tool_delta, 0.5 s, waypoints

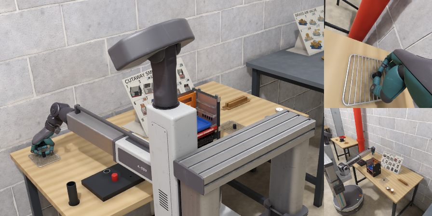R -586 950 1636, 4 100 2, -99 4 -13, 0, tips 18 34 104, 19 60 104, 7 33 79, -8 30 72, -17 30 63. Base. Camera 959, -2 41 91, 100 6 0

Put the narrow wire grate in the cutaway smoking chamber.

R500496474499501500500t500505497i501492496m500498494r500498494l500500496 B501501501
